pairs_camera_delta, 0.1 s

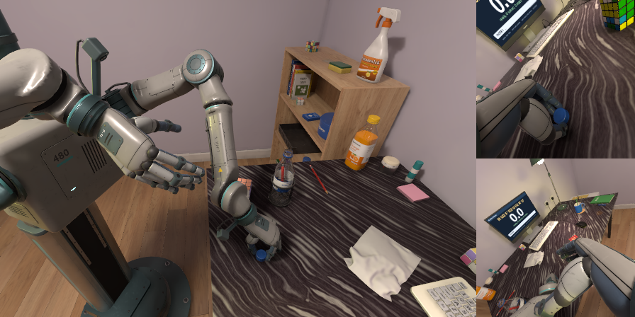R -92 -15 399, 65 9 75, 46 73 -50, 93, tips 15 -10 122, 21 103 119, 4 105 123, -13 105 119, -28 101 98. L 71 271 652, -3 80 60, -97 -17 19, 24, tips 15 -24 122, 24 -64 123, 6 -62 122, -9 -30 74, -17 -30 65. Camera 623, 2 -80 -60

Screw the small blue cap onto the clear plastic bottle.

R: position x=+0 y=+0 z=+0 | L: position x=+1 y=+1 z=+1 rotation rx=+0.0 ry=+0.0 rz=-0.1 grip=-15 thumb thumb_x=+1 thumb_y=-15 thumb_z=-4 index index_x=-1 index_y=+8 index_z=-2 middle middle_x=+0 middle_y=+5 middle_z=-2 ring ring_x=+0 ring_y=+1 ring_z=-4 little little_x=+1 little_y=+0 little_z=-4
